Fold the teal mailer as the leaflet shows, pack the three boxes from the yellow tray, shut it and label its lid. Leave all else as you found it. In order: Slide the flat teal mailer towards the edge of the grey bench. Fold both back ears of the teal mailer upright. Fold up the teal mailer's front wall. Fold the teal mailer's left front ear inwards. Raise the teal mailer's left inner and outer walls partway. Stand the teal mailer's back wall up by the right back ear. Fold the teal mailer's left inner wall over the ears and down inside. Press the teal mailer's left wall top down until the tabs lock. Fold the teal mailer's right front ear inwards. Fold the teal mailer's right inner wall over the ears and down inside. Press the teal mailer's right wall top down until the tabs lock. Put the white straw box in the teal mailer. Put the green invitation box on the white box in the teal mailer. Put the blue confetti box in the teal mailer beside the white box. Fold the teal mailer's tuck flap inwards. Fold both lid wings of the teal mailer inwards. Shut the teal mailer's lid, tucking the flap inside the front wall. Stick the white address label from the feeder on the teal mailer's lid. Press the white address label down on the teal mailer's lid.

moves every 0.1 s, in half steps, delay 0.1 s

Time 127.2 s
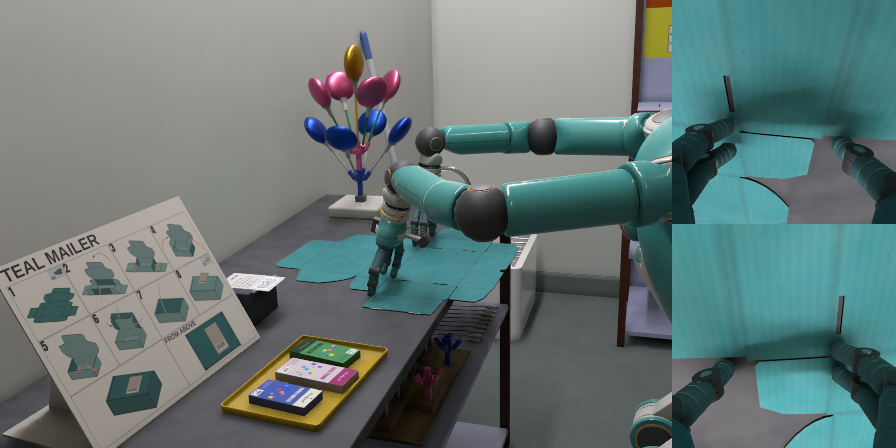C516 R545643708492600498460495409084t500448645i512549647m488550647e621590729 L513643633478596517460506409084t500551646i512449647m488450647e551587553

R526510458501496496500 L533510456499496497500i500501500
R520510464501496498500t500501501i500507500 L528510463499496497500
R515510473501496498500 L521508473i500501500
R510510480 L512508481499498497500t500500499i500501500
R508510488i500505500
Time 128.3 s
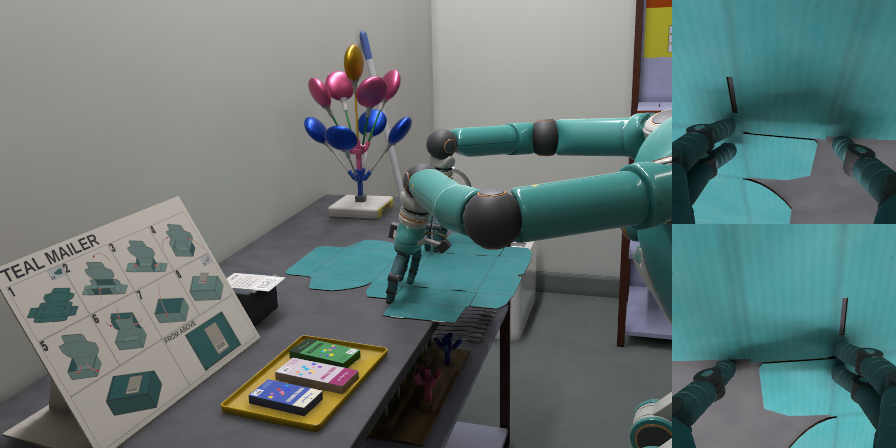C516 R550643700493600498462495408084t500449646i512552647m488550647e622590730 L520643624478596516462507408083t500551645i512450646m488450647e552586543

R501492496t500506500e498490499 L498490499t500476498i500518499m500518499
R503486499t500504500i500496500m500496500e499484502 L498484499t500466494i500527497m500526497
R499484502t500504500i500495500m500496500 L497484501t500469491i500526494m500526495
R497490503t500497500i500498500m500498499 L494490500t500486495i500513496m500513497
R494492505497500501500t500500499i500495498m500495494 L490492499502500494500t500522500i500484500m500484499
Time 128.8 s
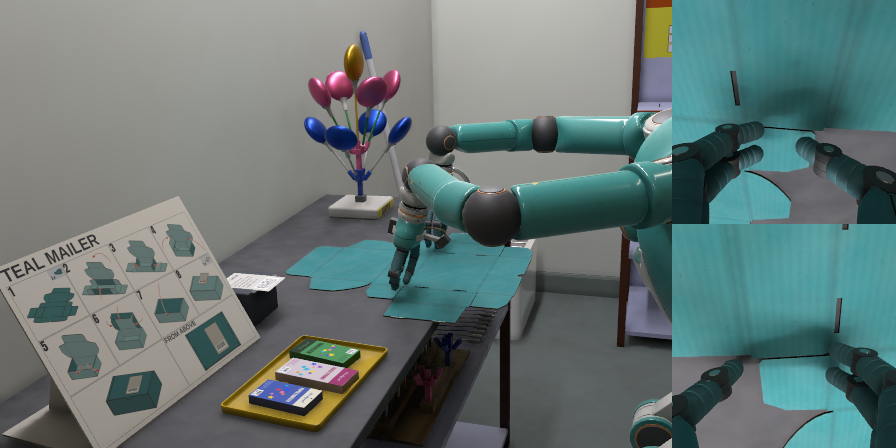C516 R549640700493600498463496407072t500456646i512546647m488543646e622588730 L519640624478596515462506408016t500513638i512480642m488480643e552585544

R494496506493500502500t500504494i500495496 L488498498504502489500t500522503i500483503m500483502
R493498510489500501500t500505495i500495495m500496494 L488500498505502485500t500522501i500484498m500484498
R490502512487500502500t500505493i500495493m500497495 L486504498503502482500t500506497i500495497m500495497
R489504509487500502500t500504493i500496493m500496493 L484504497503502482500t500496500i500502499m500503499
R490506512487500502500i500496493 L484506499505502483500t500503500i500499497m500499497
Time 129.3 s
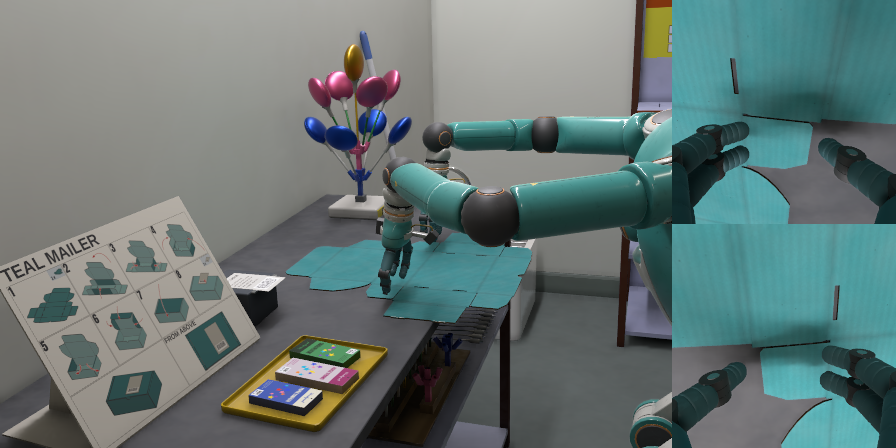C516 R547640702492599488463486408058t500461638i512537639m488536637e623589731 L516640624493598519462515409056t500536639i512463641m488463642e552586545

R490506512487500502500t500502496i500496493m500496493 L484508499505502483500t500501495i500502493m500502493
R491506510489500503500t500501498i500495494m500497496 L485508500503502482500t500502495
R489512507489500501500t500502498i500495496m500496497 L485510500505502485500t500494490i500502493m500502493
R489518509491500501500t500503497 L485518500504502489500t500498497i500503495m500504495
R491524510493500502500t500503496 L486524498502502492500t500500498i500504496m500504496
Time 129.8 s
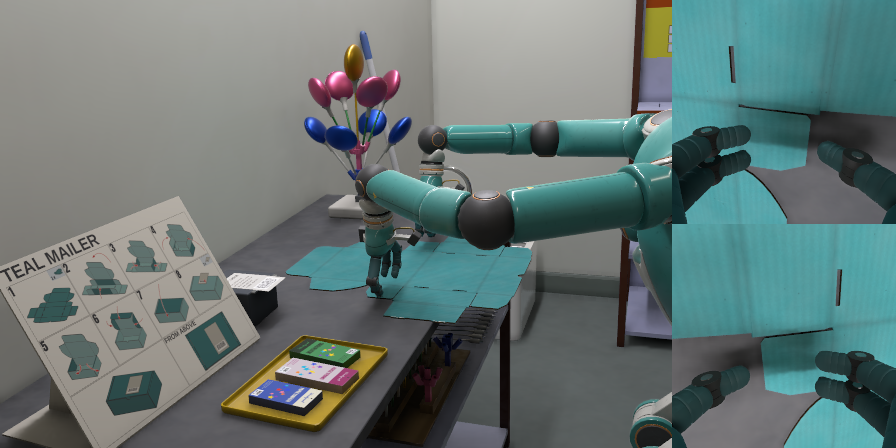C516 R544642705490597478463475410049t500465632i512531631m488531631e623592730 L512642624508597523463525410049t500533631i512467633m488467633e552589550

R496526505t500504497 L494526500501502496500t500501499i500503498
R500522500t500503501i500496499m500497499 L498522499t500499497
R501510498t500500501i500499500m500499500 L501514498t500497499
Rt500501500 Lt500498502i500504499m500504499
Ri500502500 Lt500494501i500507498m500507498
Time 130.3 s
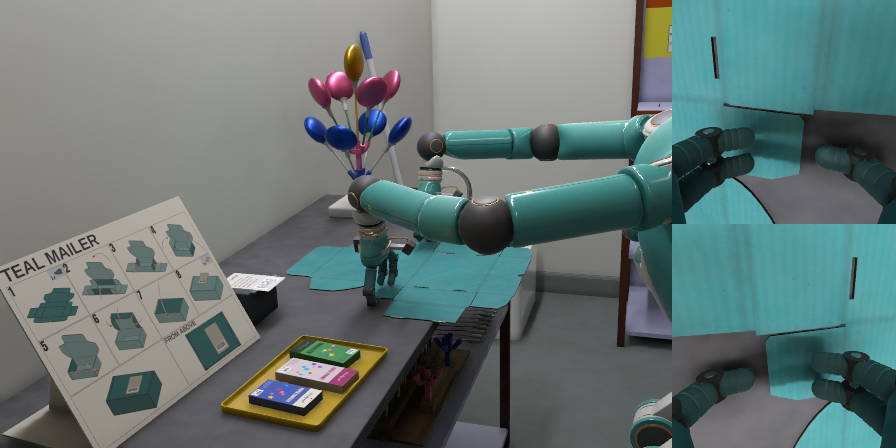C516 R544645706489597477463474411044t500468630i512529631m488529630e623594730 L511646623509597524463525411045t500532629i512470630m488470631e552591551

Rm500501500 L501508503t500499500i500499500m500500501
R499508496i500501500 L503506505i500497501m500498501
R495504488 L505502512t500501500i500496501
R493502483t500501501 L508500515m500498500e498494508
R493502481498500499500 L507500517
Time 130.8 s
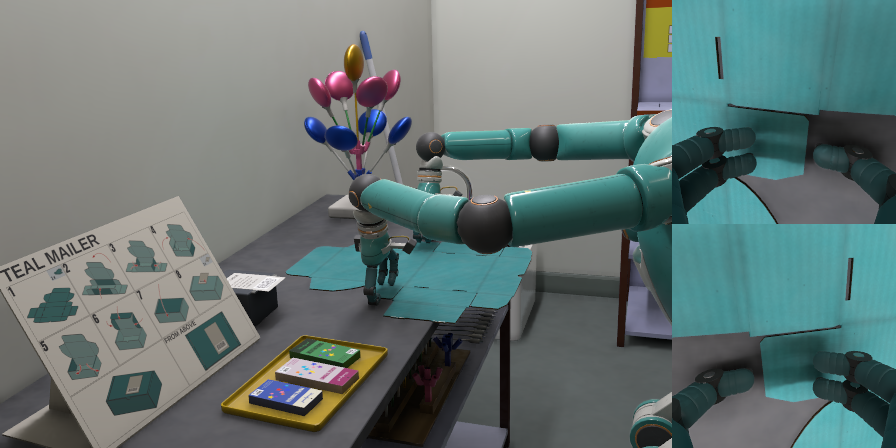C516 R543645704490597477463475410044t500469629i512530631m488530630e622594729 L512646625510597523463525411044t500531629i512470630m488471631e551591552

R495502484 L506500514
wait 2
Rt500503500 Lt500497500
Rt500504500
R498500493 L503498505t500496500
R498490493 L502490507
R497478491t500505499 L503476509t500495500
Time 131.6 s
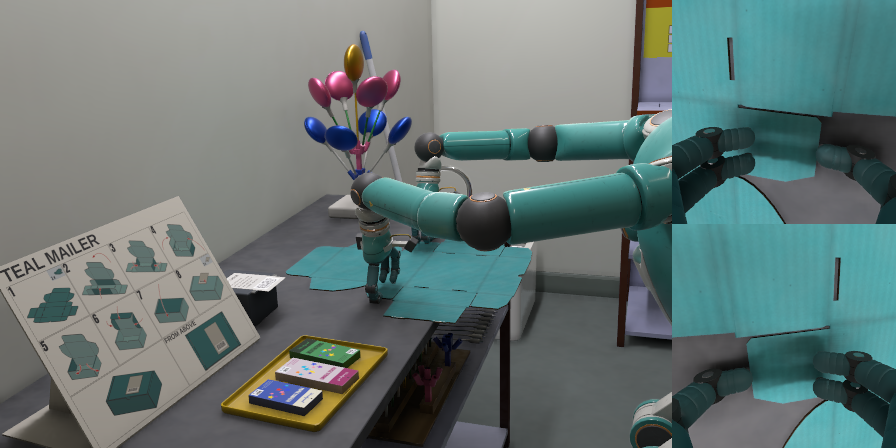C516 R542645702490597477463475411046t500467630i512530631m488530630e621594728 L512645627510597523463525411047t500534630i512470630m488470631e551590553

R495466488 L505464512t500494499
R493458481t500507498 L507458517t500493498
R489456474 L511456524t500492498
R487458467t500508498 L513458533
R485464460 L515466538t500492498
